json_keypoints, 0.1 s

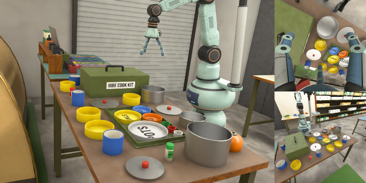R 406 -27 309, 0 0 -100, 0 100 0, 142, tips 0 -82 147, 71 41 147, -71 41 147. Base. Camera 1023 1361 490, -36 -89 -28, -93 35 9
{"arm": {"points": [405.7, -26.6, 428.7, 405.8, -107.6, 308.7, 405.8, 54.5, 308.7], "thumb": [0.0, -81.8, 146.7], "index": [70.7, 40.8, 146.7], "middle": [-70.7, 40.7, 146.8]}, "base": [0.0, 0.0, 0.000]}

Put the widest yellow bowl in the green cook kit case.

{"arm": {"points": [406.0, -26.4, 428.6, 406.0, -107.5, 308.6, 406.0, 54.6, 308.6]}, "base": [18.1, 33.0, 0.011]}
